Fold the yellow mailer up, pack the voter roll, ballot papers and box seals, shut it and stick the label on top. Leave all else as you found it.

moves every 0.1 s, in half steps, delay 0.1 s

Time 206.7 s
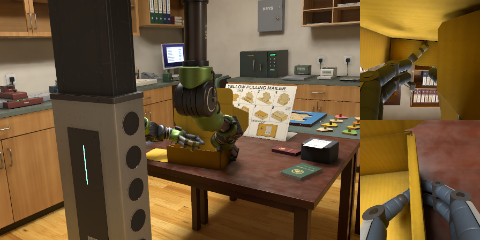C512 R549618599535573559586498450004t500487645i512508647m488508646e510537490 L517608616583524449552499585025t500521645i512479646m488480647e431535575

R497508495523500487500i500492496m500493498
R495508496523498487500i500493497
R495512492521502491500
Ri500493497
R493518490516504499500i500493497m500494497
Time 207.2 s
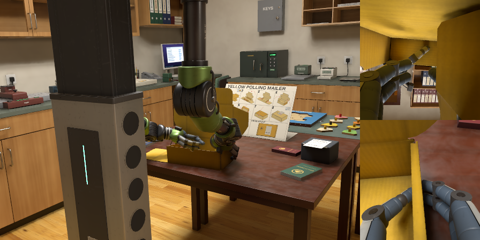C512 R549617600539566564587496451005t500486645i512508646m488508647e509537489 L517608616583524449552499585025t500521646i512479646m488480647e431535575

Rt500509497
Lt500500499
hold
hold
hold
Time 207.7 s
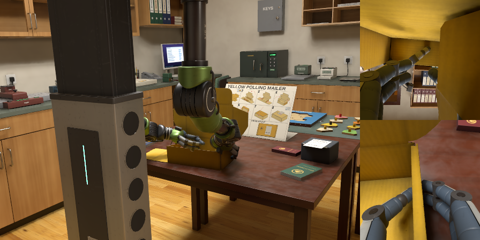C512 R549616601540565565587496451005t500486645i512509647m488508646e509537489 L517608616583524449553500585025t500521645i512479646m488480647e431536575

R500500500500500500500 Lt500501500
Li500500501
hold
hold
hold
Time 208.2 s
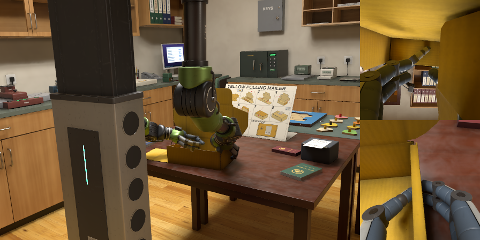C512 R549616601539567563587496451005t500486645i512508646m488508646e509537489 L517608616583524449553500585025t500522645i512479647m488480647e431536575

R500500500498500501500
R500500500498500501500 Lt500500501i500500499
hold
Li500500499
R499500498500500500500
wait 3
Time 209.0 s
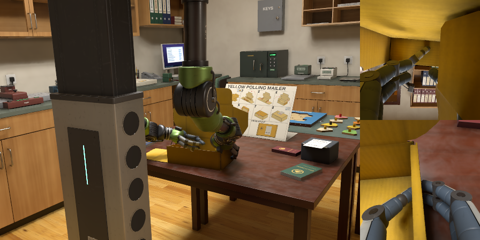C512 R549616601538568563587496451005t500486645i512508646m488508646e509537489 L517608616583524449552500585025t500522646i512480646m488480647e431536575

R497508495502502503500t500508497i500495498m500495498 L495486496t500502499i500497500m500498500
R495516492494502509500t500503499i500498499m500498499 L493466497t500511499i500487500m500490500
R493514493483502514500t500499500i500501500m500501500 L484442501t500523499i500477500m500482500
R494506494472500519500t500498500i500502500m500502500 L474424508t500522500i500479500m500480500
R498486497465500520500t500496500i500502500m500502500 L461422513t500518499i500487500
R502462499465500520500t500496500i500503500m500503500 L449430517t500511499i500495500
